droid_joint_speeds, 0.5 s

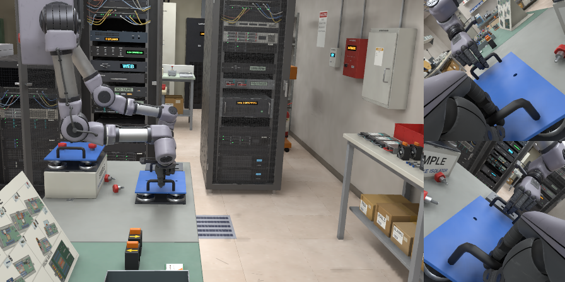R joints 1 -2 87 47 -79 -83, 397 -111 80, 5 20 -98, 21 96 20, 0, tips 15 38 123, 21 52 126, 5 47 122, -12 43 55, -28 40 51. L joints 25 -1 55 46 -92 -106, 456 121 79, -4 -20 -98, 21 96 -20, 0, tips 16 -41 123, 21 -54 125, 5 -49 122, -12 -43 56, -28 -40 51. Torso joints 739. Base. Camera 28 -1802 668, 31 92 -23, 95 -31 4

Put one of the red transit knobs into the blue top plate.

[-0.08, 0.04, 0.34, -0.02, -0.11, 0.26, 0.67, 0.000, -0.031, 0.002, 0.003, 0.034, -0.001, 0.000, 0.042, 0.006, 0.000, -0.005, 0.017, 0.000, -0.005, 0.017, -0.25, 0.00, 0.56, -0.03, -0.20, 0.24, 0.66, -0.001, 0.036, 0.002, 0.004, -0.035, 0.000, 0.000, -0.044, 0.004, 0.000, 0.005, 0.017, 0.000, 0.005, 0.016, 0.000, 0.000, 0.000, 0.000]
